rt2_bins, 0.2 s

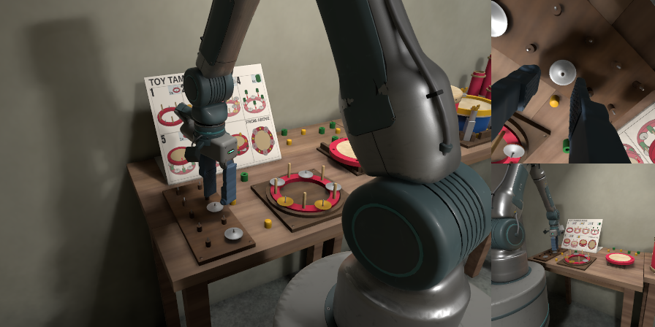R 446 171 54, 4 2 -100, 84 55 5, 41. Camera -230 273 491, 85 -23 -48, -27 -96 -1

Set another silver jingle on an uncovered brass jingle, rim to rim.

0 128 131 125 128 128 128 138
